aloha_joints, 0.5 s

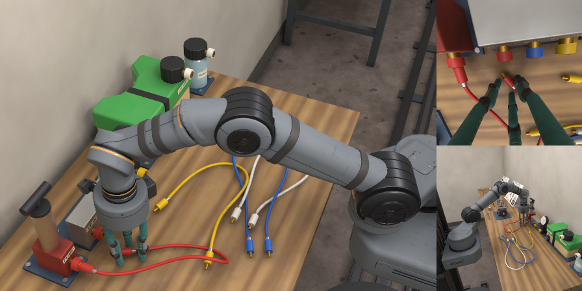R joints -65 46 54 67 -19 70 145, 572 300 14, 1 1 -100, 57 -82 -1, 38. Torso joints 677. Base. Camera 163 832 989, 26 -65 -71, -92 -38 1
[-1.132, 0.797, 0.936, 1.164, -0.326, 1.215, 2.531, 0.30, 0.677, 0.000, 0.000, 0.000]

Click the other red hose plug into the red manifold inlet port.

[-1.132, 0.794, 0.946, 1.160, -0.330, 1.211, 2.545, 0.10, 0.676, 0.000, 0.000, 0.000]
